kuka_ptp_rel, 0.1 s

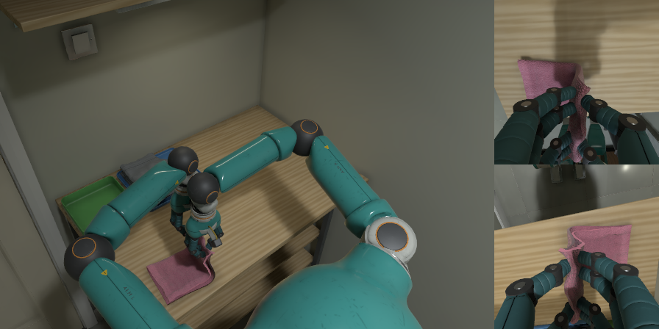R joints 123 40 -78 107 100 -86 8, 415 23 929, 4 0 -100, 8 100 0, 4, tips 0 -14 146, 12 7 146, -12 7 147. L joints 114 40 -69 89 -83 97 -19, 494 15 929, -5 1 -100, -8 -100 0, 3, tips 0 13 146, 12 -8 146, -12 -7 147. Torso joints 398. Base. Camera -142 356 1820, 57 -47 -67, -61 -79 4

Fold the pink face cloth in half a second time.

R: PTP_REL {A1 0.14, A2 -0.22, A3 0.10, A4 -0.25, A5 0.12, A6 -0.12, A7 0.01}
R: GRIP(0.0)
L: PTP_REL {A1 -0.08, A2 0.39, A3 0.20, A4 0.14, A5 0.22, A6 -0.01, A7 -0.21}
L: GRIP(0.0)
